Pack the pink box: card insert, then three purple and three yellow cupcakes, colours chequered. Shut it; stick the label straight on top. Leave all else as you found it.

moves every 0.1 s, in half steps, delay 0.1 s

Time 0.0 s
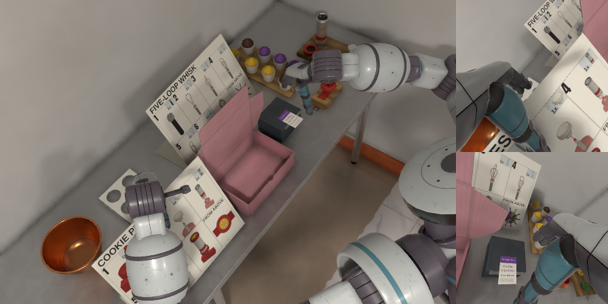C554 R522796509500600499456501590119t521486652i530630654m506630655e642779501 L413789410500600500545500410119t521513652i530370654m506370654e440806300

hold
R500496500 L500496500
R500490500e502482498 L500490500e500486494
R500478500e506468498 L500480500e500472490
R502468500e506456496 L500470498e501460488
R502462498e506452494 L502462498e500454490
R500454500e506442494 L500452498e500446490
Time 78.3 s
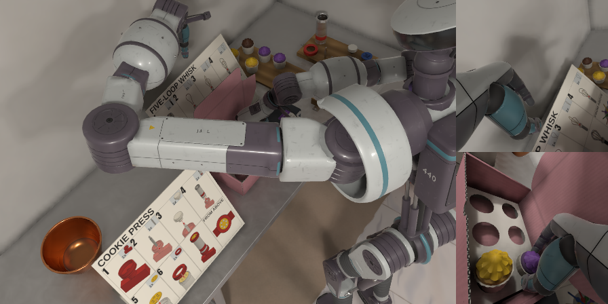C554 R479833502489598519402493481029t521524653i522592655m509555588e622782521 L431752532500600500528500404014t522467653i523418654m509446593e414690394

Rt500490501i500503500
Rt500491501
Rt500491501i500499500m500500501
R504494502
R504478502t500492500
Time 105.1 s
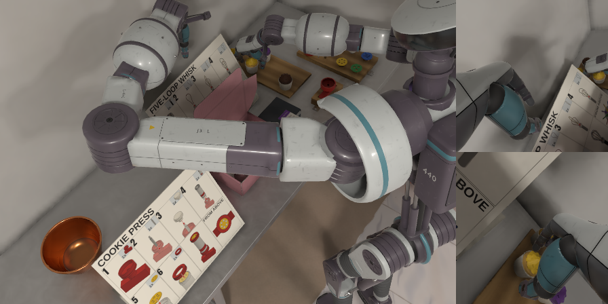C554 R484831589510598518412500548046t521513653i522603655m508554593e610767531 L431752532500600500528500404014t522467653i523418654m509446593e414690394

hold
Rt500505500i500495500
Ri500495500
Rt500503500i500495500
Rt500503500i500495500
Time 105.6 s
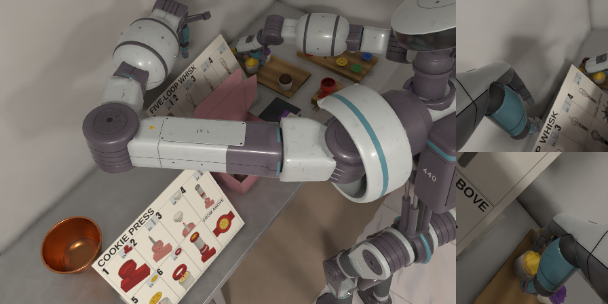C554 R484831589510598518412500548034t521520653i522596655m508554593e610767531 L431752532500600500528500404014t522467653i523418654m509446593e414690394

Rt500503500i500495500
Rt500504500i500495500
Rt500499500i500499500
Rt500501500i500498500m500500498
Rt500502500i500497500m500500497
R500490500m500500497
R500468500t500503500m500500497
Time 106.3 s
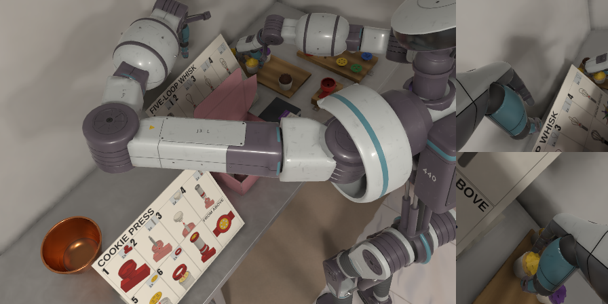C554 R484831589510598518412500548031t521522653i522592655m508554590e610767531 L431752532500600500528500404014t522467653i523418654m509446593e414690394

R510448490500498500500t501504500i501497499
R531436473500494500500
R554440452500490500500t500503500
R571444437500486500500e593488514
R577450429500484498500e600486513
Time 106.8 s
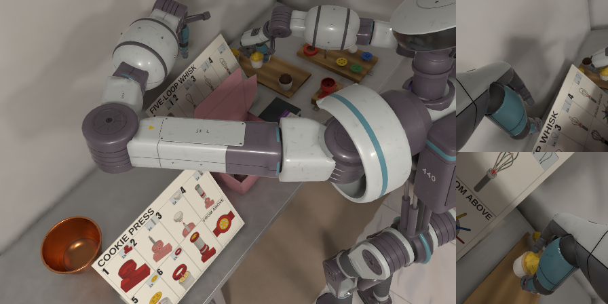C554 R489819584509598519411499545029t522523653i522591654m508554588e619765533 L431753532500600500528500404014t522467653i523418654m509446593e414690394

R578452425498484498500e596486508
R568456415496482498500e586490502
R560456409498482498500e576488500
R545458400498482498500e560488499
R533466393496482498500
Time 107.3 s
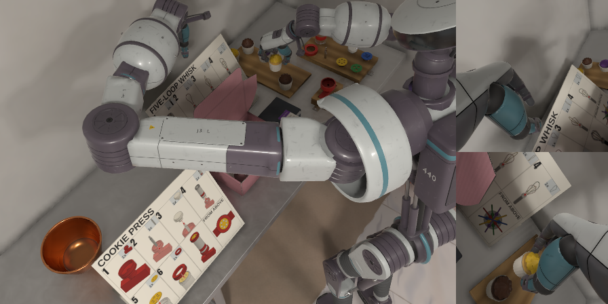C554 R508806562506598521405499530029t521523653i522591654m508554588e642762535 L431752532500600500528500404014t522467653i523418654m509446593e414690394

R515472387496480498500
R499476384498480498500
R487482383498482498500
R481484383498482500500
R473490385498482500500e464512498
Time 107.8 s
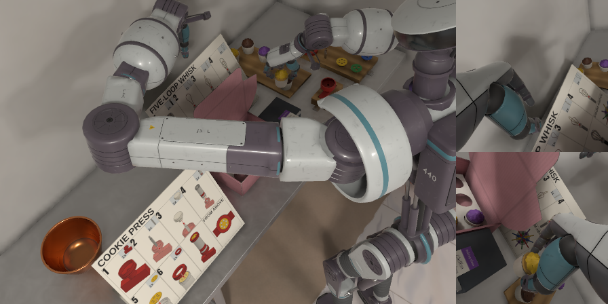C554 R510799534503598521401500515029t521523653i522591654m508554588e647763533 L431752532500600500528500404014t522467653i523418654m509446593e414690394

R467496386498480500500
R457502392498480498500
R447514395498480498500
R436522405498480500500
R428530415498480500500
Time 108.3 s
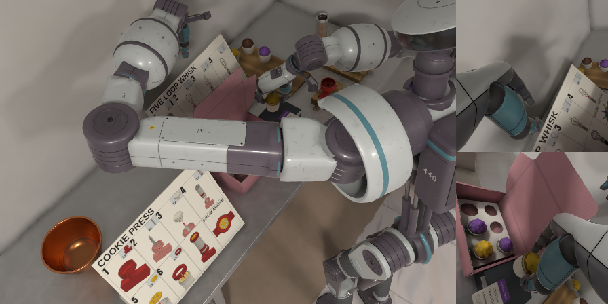C554 R500800507500598521400500498029t521523653i522590654m508554588e634768532 L432752532500600500528500404014t522467653i523418654m509446593e414690394

R421538424500480500500
R417544432500480500500e417520478
R419548440500480502500e423516478
R420546450500482502500
R434540461498486502500
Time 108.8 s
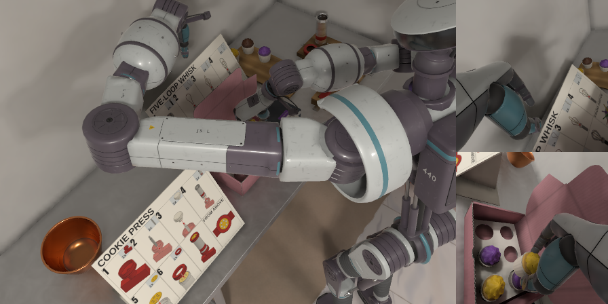C554 R480810489496598521402501481029t521523653i522590654m508554588e613774527 L431752532500600500528500404014t522467653i523418654m509446593e415690394

R451528472498490502500
R471516485500494502500
R488508493
hold
hold
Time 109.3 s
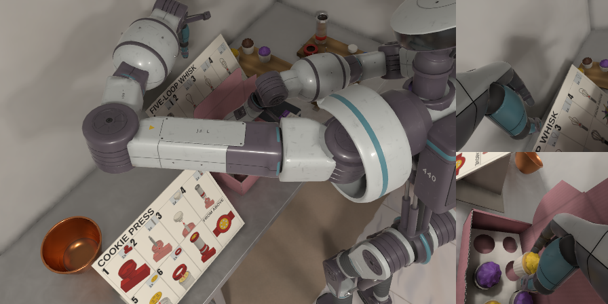C554 R470815484495598520403500474029t521523653i522590654m508554588e603776523 L431752532500600500528500404014t522467653i523418654m509446593e414690394

hold
R492516506
R485530511
R485548511
R490554508
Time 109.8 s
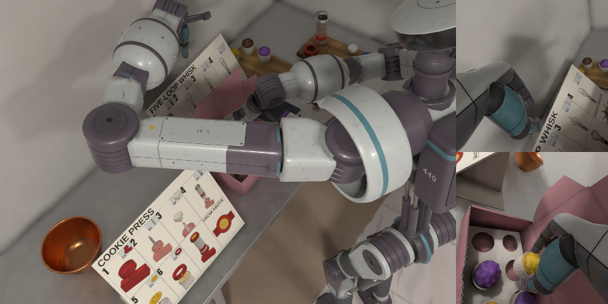C554 R469819485495598520403500474029t521523653i522590654m508554588e603777522 L431753532500600500528500404014t522467653i523418654m509446593e414690394

R496552504
R500540502
R500530500
R500528500
R500524500
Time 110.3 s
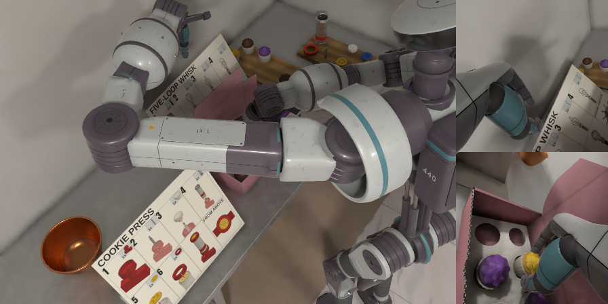C554 R468830486495598520403500474029t521523653i522590654m508554588e604781519 L431752532500600500528500404014t522467653i523418654m509446593e414690394

R500520500
R500512500
hold
Rt501502499
hold
Rt501502500
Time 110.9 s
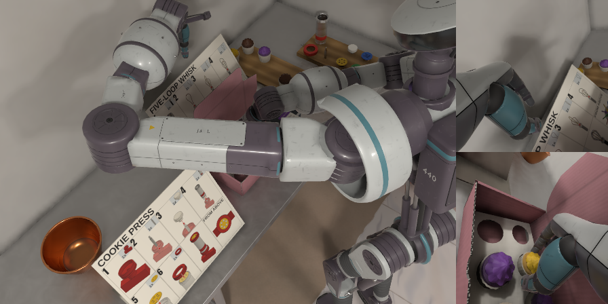C554 R468833486495598520403500474028t521524653i522590654m508554588e604782518 L432752532500600500528500404014t522467653i523418654m509446593e414690394

Rt501501500i500499500
Rt500500501i500501500
Rt500499500
Ri500501500
Rt500498500i500501500
Rt500497500i500501500
Rt500493500i500505500
Rt500493500i499505500m500500502
Rt500494500m500500504
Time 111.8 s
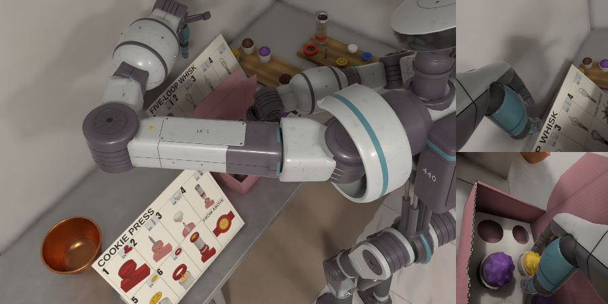C554 R468834486495598520403500474034t521520653i522595654m508554588e604782518 L431752532500600500528500404014t522467653i523418654m509446593e414690394

Rt500496500i499502500
R500490500
R500468500t501499500i500501500m500500501e495482514
R500446500t500502500
R502432502
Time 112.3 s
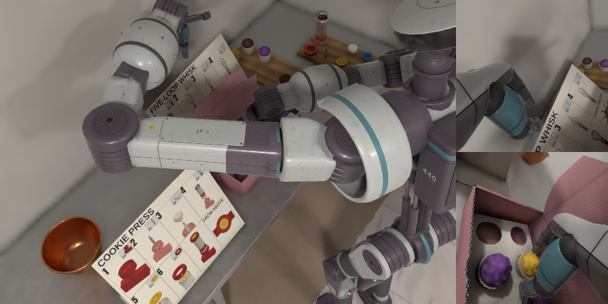C554 R468831486495598520403500474041t521515653i521598654m508554592e604781518 L431752532500600500528500404014t522467653i523418654m509446593e414690394

R520438511496504500500t500503500
R549444532494510500500
R578458550490516500500
R593470560488520501500
R599476563488522501500
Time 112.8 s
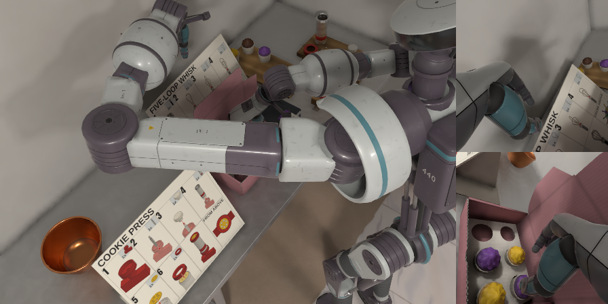C554 R476817491495598517402499480038t521518653i521598654m508554592e612776524 L431753532500600500528500404014t522467653i523418654m509446593e414690394

R601476563488522501500e611486517
R599476563486522499500e611480515
R597478567486522499500e612476509
R589480574486522499500e604474505
R578482586488524501500e592472504
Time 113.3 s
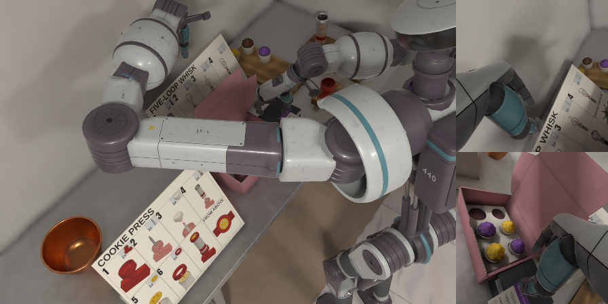C554 R501811507496600507400496500038t521518653i521598654m508554592e640773528 L431752532500600500528500404014t522467653i523418654m509446593e414690394

R551488600488524501500
R519496611488520499500
R487500618488518499500
R465506616490516500500
R453508612492514502500
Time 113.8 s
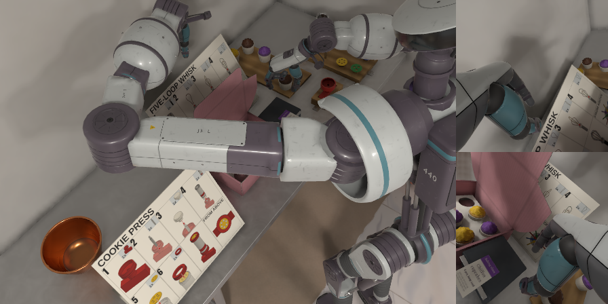C554 R510808534495600496402496520038t521518653i521598654m508554592e653767530 L432752532500600500528500404014t522467653i523418654m509446593e414690394

R447506608494512502500
R445508604496512502500e435488517
R441508603496514502500e427486517
R437508601496514502500
R431510599496512502500
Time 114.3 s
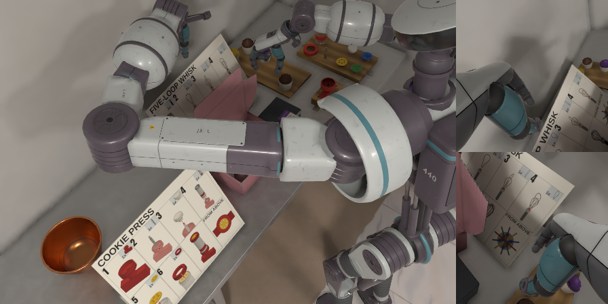C554 R497810561494599489405498531038t521518653i521598654m508554592e638765534 L432752532500600500528500404014t522467653i523418654m509446593e414690394

R429510599496512502500
R431510599496512502500
R431510597496512502500
R431510597496512502500
R434508595498512502500
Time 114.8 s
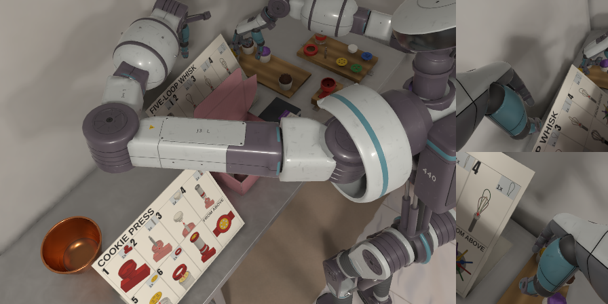C554 R479813585492598484408499540038t522518653i521598654m508554592e614761535 L431752532500600500528500404014t522467653i523418654m509446593e414690394

R438510589498512500500
R447508574498510500500
R459506554500508500500
R474504533
hold
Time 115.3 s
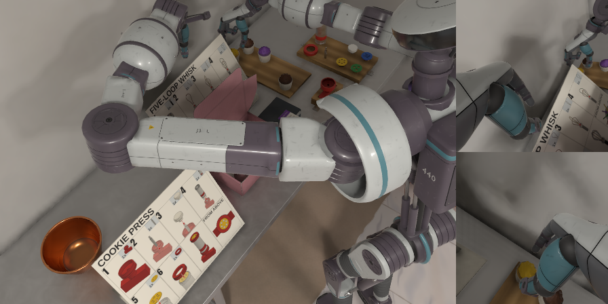C554 R467814603490598480412501547038t521518653i521598654m508554592e584750533 L431753532500600500528500404014t522467653i523418654m509446593e414690394

R498500504
hold
hold
R498524502t500498500i500502500
R496546502t500495500i500505500
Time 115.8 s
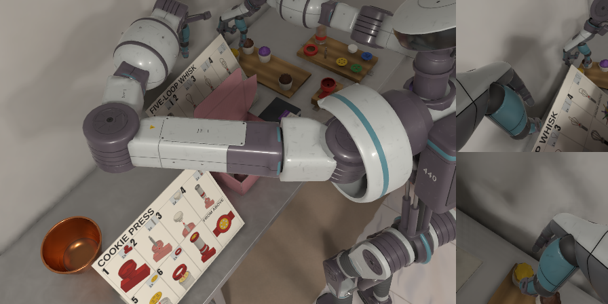C554 R466814605490598482412500548038t521518653i521598654m508554592e581748532 L432752532500600500528500404014t522467653i523418654m509446593e415690394

R496566502
R496568504
R498560502
R498546500
R500524500
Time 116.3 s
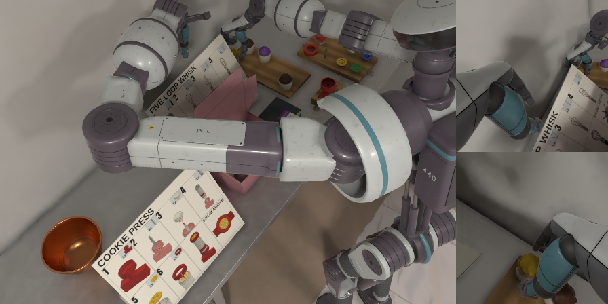C554 R465830605490598481412500548045t521513653i521603654m508554592e571748526 L431753532500600500528500404014t522467653i523418654m509446593e414690394

hold
hold
hold
hold
hold
Rt500503500i500498500
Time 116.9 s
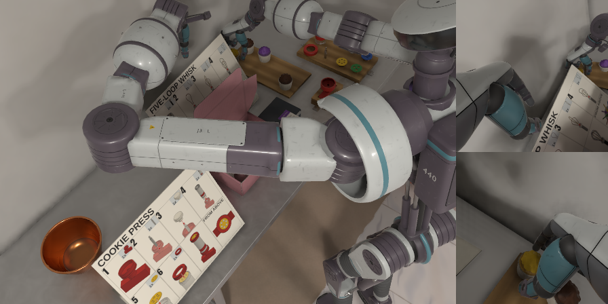C554 R465831605490598482412500548045t521513653i521603654m508554592e567746525 L431752532500600500528500404014t522467653i523418654m509446593e414690394

Rt500506500i500495500
Rt500506500i500495500
Rt500505500i500495500
Rt500504500i500495500
Rt500503500i500495500
Rt500503500i500495500
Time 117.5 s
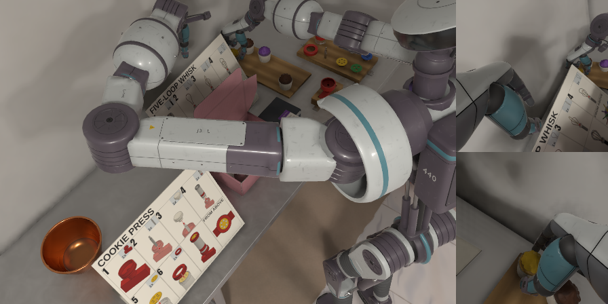C554 R465831605490598482412500548035t522520653i521596654m508554592e567746525 L432752532500600500528500404014t522467653i523418654m509446593e414690394

Rt500503500i500495500
Rt500504500i501496500
Rt500501500i500499500
R500498500i500499500m500500498
R500478500t500502500i500497500m500500497e531502517
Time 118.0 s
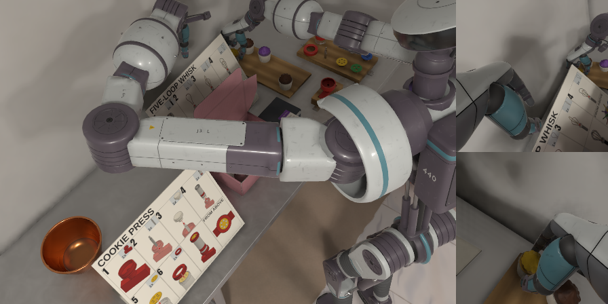C554 R465831605490598482412500548030t521522653i522592655m508554592e567746525 L431752532500600500528500404014t522467653i523418654m509446593e414690394

R504460500e557508531
R518452491m500500498
R535460478t501503500
R550466466498498502500m500500499
R564468455498496502500
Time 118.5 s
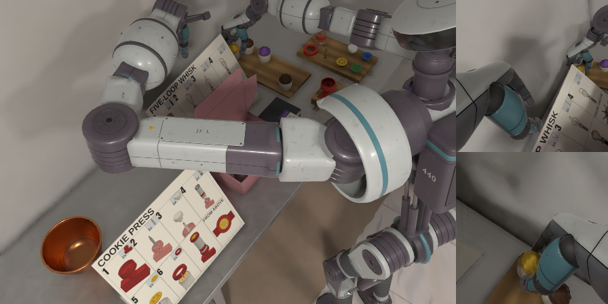C554 R468824603491598483412500548030t521522653i522591655m508554589e583750532 L431753532500600500528500404014t522467653i523418654m509446593e414690394

R579472444498494502500
R591476434498494500500e643526521
R593474432498494500500e637516514
R593472432498492500500e628508508
R591474430496492500500e618508499
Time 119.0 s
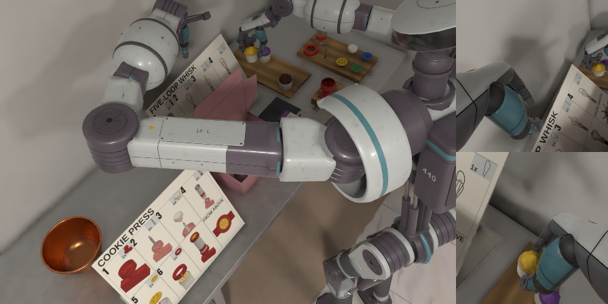C554 R487817589491598483410499545029t522523654i522591655m509554588e618757538 L431752532500600500528500404014t522467653i523418654m509446593e414690394

R584474426496492500500t500503499i500497499m500500499e610504495
R576474417496492500500e601500491
R566474409496490500500e591498488
R557474403498490500500e579498488
R543476396498490500500
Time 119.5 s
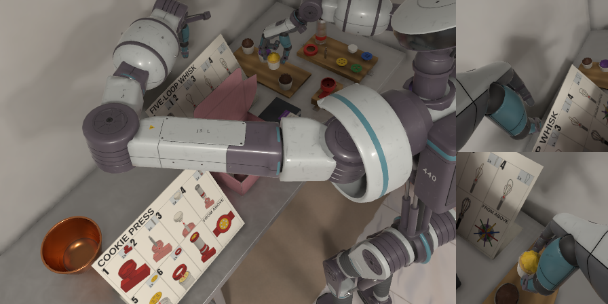C554 R507810570492598482408499539028t522524653i522590654m509554588e645758536 L431752532500600500528500404014t522467653i523418654m509446593e415690394

R529478391498488498500
R511476388496488498500
R497478386496488498500
R487482385498488500500
R479484387498488500500e482510499
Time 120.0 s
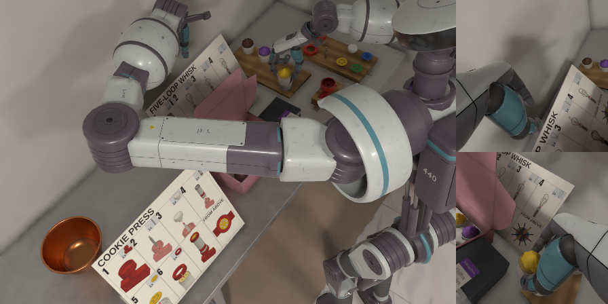C554 R514805542494598481405500530028t522524653i522590654m509554588e656760533 L432752532500600500528500404014t522467653i523418654m509446593e414690394

R473484389498488500500
R469484390498488500500
R467484388500488500500
R465488390500488500500
R461492390498486500500
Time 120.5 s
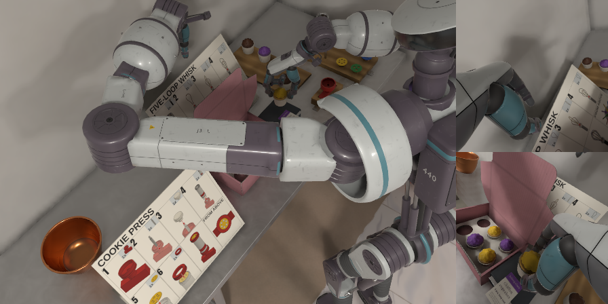C554 R508801517495598480402500522028t522524653i522590654m509554588e649764533 L432752532500600500528500404014t522467653i523418654m509446593e414690394

R457498392498486500500
R451506396498486500500e424524491
R445512399500486500500e418524488
R438520405500486500500e413526482
R434528409500486500500e411530476
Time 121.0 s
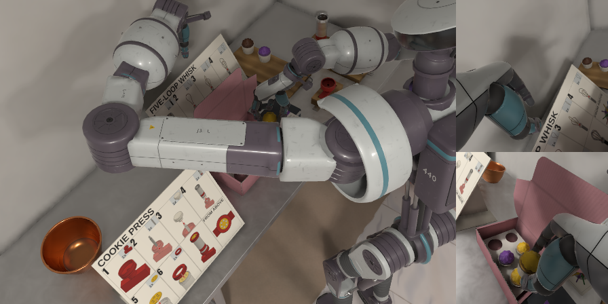C554 R496801487498598479400500509028t522524653i522590654m509554588e631770531 L432752532500600500528500404014t522467653i523418654m509446593e414690394

R430536417500486500500e411528472
R427542423500486500500
R427544435500486502500
R432544445500488502500
R448536462500490502500
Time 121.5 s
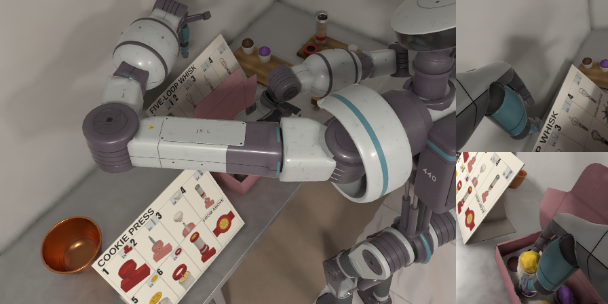C554 R479810467501598479400501496028t522524653i522590654m509554588e609777523 L431752532500600500528500404014t522467653i523418654m509446593e414690394

R465524476
R482512491500498502500
hold
R500500500
hold
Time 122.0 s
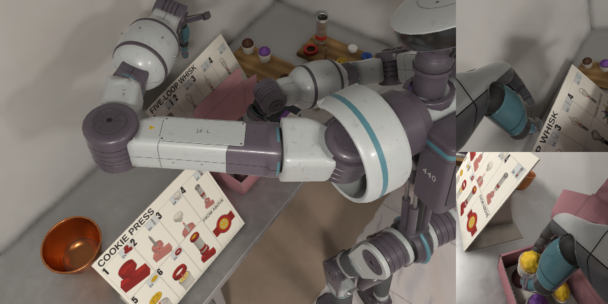C554 R471815461502598479400500491028t522524653i522590654m509554588e601779519 L431752532500600500528500404014t522467653i523418654m509446593e415690394

hold
R498518500496500500500
R498536502492500500500
R500552502
R500554502496502500500
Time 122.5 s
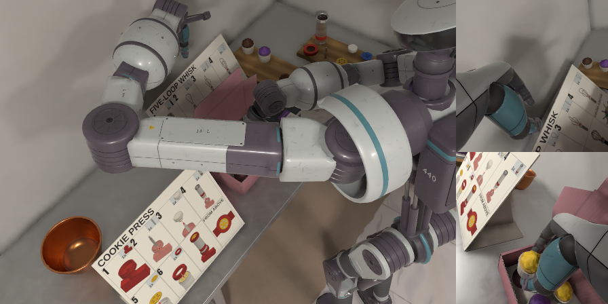C554 R471819461502597477400500491028t522524653i522590654m509554588e602781518 L431752532500600500528500404014t522467653i523418654m509446593e414690394

R500548500
R500540500
R500530500e502504496
R500526500
R500522500
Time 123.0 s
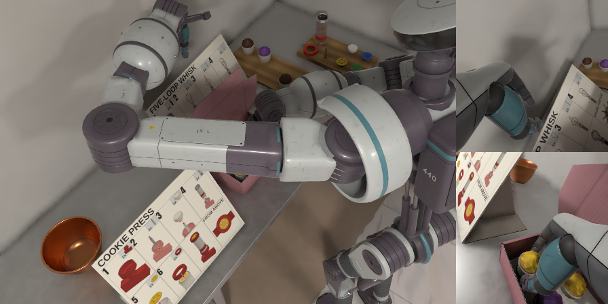C554 R471830461502597475400500492028t522524653i522590654m509554588e604784515 L431752532500600500528500404014t522467653i523418654m509446593e414690394

R500520500
R500514500
hold
hold
hold
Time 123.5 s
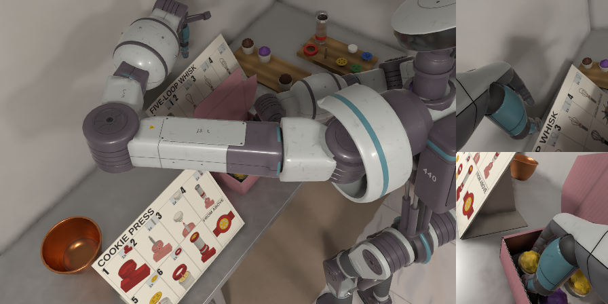C554 R471834461502597475400500492028t522524653i522590654m509554588e604785514 L432752532500600500528500404014t522467653i523418654m509446593e415690394

Rt500501500i500499500
Rt500499500i500499500
Ri500501500
Rt500499500i500501500
Rt500498500i500502500
hold
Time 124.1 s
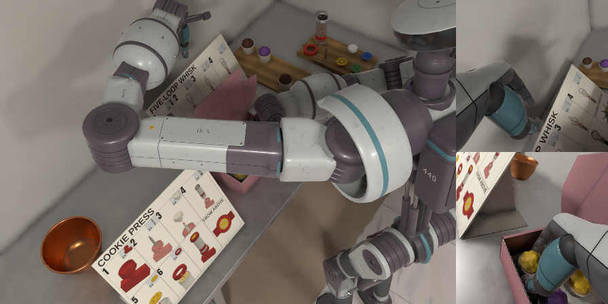C554 R471834461502597475400500492029t522524653i522591654m509554588e604785514 L431752532500600500528500404014t522467653i523418654m509446593e414690394

Rt500494500i500504500
Rt500493500
Rt500493500
Rt500494501
Rt500495501
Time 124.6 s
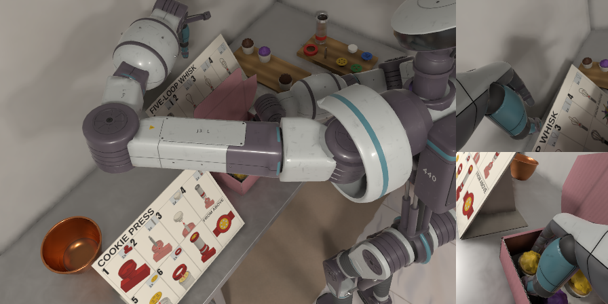C554 R470834461502597475400500492035t522519652i522596654m509554588e604785514 L431752532500600500528500404014t522467653i523418654m509446593e414690394

hold
R502492500
R502470500
R500446500t499500500i500501500m500500501
R500432500t500502500m500500503
R513430515500504500500i500502500m500500504
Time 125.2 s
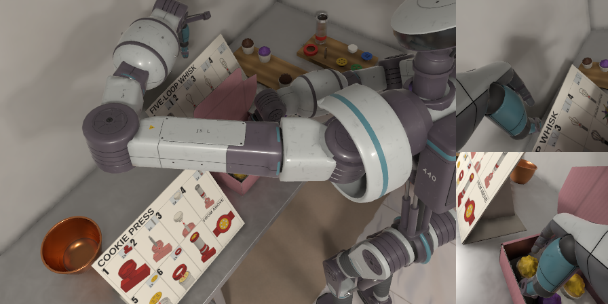C554 R471827461502597475400500492039t522516653i522596654m509554588e604784516 L431752532500600500528500404014t522467653i523418654m509446593e414690394

R534432538498512500500t500502500m500500504
R555438561498520500500
R567442573498524500500e576478536
R572444579500526500500
R572446581500526498500
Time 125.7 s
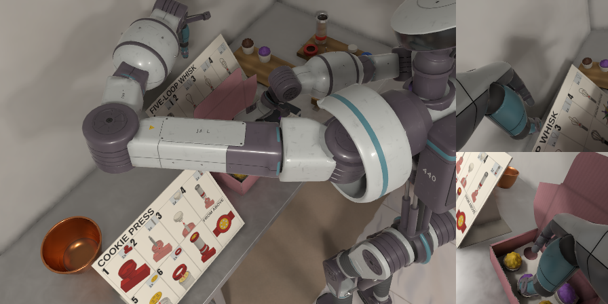C554 R481810473497597475400499507038t522517653i522598654m509554592e614779522 L432752532500600500528500404014t522467653i523418654m509446593e414690394

R570448579500526498500
R568450581500526498500
R564452587498526500500
R560454595498528500500
R553460601500528500500e567466517
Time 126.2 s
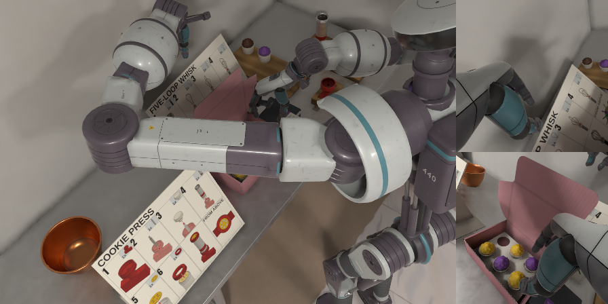C554 R497799492492597475404499527038t522518653i522598654m509554592e635773528 L431752532500600500528500404014t522467653i523418654m509446593e414690394

R545466604500530498500e559464517
R535472608500530498500
R527478611500530500500
R519486615500528500500
R511490617500528500500
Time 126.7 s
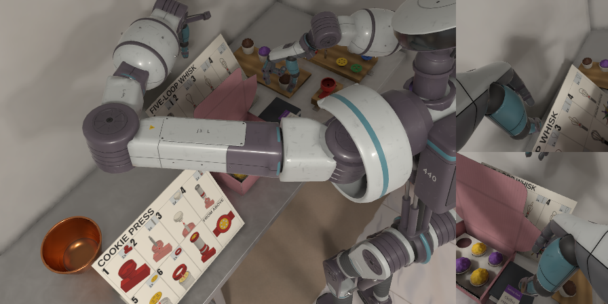C554 R508790521485596478415499553038t522518653i522598654m509554592e649766531 L431752532500600500528500404014t522467653i523418654m509446593e415690394

R503496618500528500500
R497502618500528500500e496488510
R493508616500528500500e488490509
R489512618502528500500e480494509
R487518616502528500500e474500505
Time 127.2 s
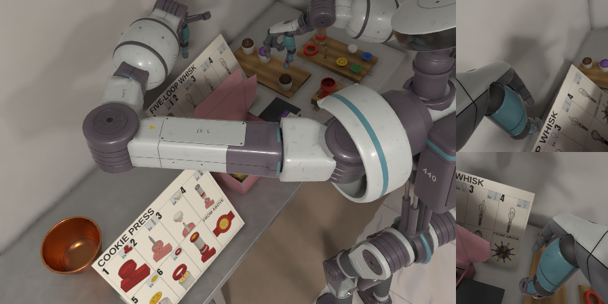C554 R507790551481596480430501572038t522518653i522598654m509554592e650763533 L431752532500600500528500404014t522467653i523418654m509446593e414690394

R485526613502528500500e468504503
R485534611502530500500e464506502
R483542609502530500500e460510500
R483550605502530500500e456512498
R479554601502528502500e450514496
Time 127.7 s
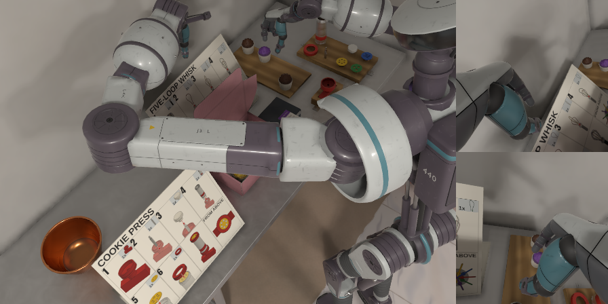C554 R504798579477596485450501586038t522518653i522598654m509554592e642763534 L432753532500600500528500404014t522467653i523418654m509446593e414690394

R480560595504528502500e448514494
R480564585504526500500
R483556567502522500500
R486542547502516500500
R493528528504510500500
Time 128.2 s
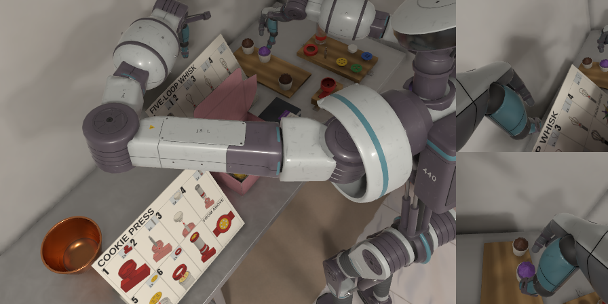C554 R499810600474596490468501595038t522518653i522598654m509554592e629766533 L431752532500600500528500404014t522467653i523418654m509446593e415690394

R495514512
hold
hold
R498502498500500500500
R498506498t500498500i500502500
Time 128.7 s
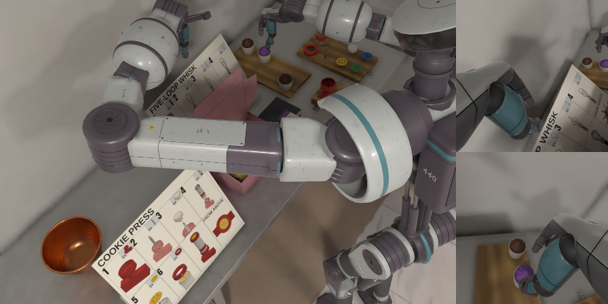C554 R499814604474596492472500596038t522518653i522598654m509554592e626767533 L432752532500600500528500404014t522467653i523418654m509446593e415690394

R498522500t500495500i500505500
R500544502
R500564502
R500568502e493518488
R500558502
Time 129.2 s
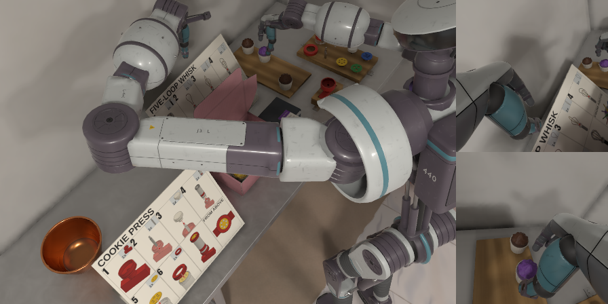C554 R498823604474596492472500596045t522513653i522602654m509554592e624770531 L432753532500600500528500404014t522467653i523418654m509446593e414690394

R500544502
R500524500
R500510500
hold
hold
hold
